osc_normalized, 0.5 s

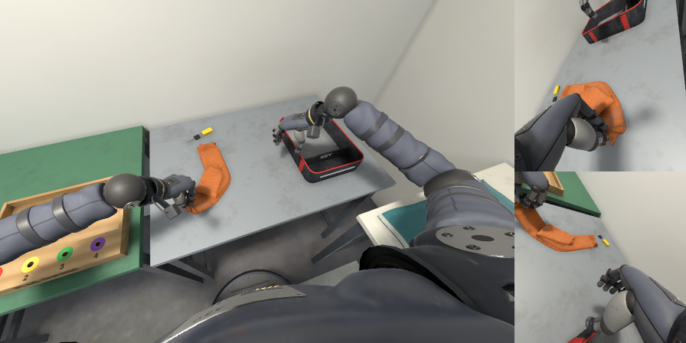R 513 -229 142, 0 0 -100, 74 67 0, 58, tips 15 10 125, 21 83 125, 4 83 126, -13 84 122, -28 86 109. L 425 124 68, -5 5 -100, -72 69 7, 0, tips 14 -35 126, 20 -49 125, 4 -49 126, -12 -47 122, -28 -49 109. Head -15 55. Camera 120 -19 606, 55 -15 -82, -26 -97 0

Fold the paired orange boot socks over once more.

[0.000, -0.001, 0.000, 0.000, 0.000, 0.000, -0.21, 0.000, 0.000, 0.000, 0.000, 0.000, 0.000, 0.000, 0.000, 0.000, 0.000, 0.000, 0.000, 0.000, 0.000, 0.000, 0.181, -0.161, 0.135, 0.031, 0.053, 0.159, 1.00, 0.000, 0.000, 0.000, 0.000, 0.000, 0.000, 0.000, 0.000, 0.000, 0.000, 0.000, 0.000, 0.000, 0.000, 0.000, 0.000, 0.000]
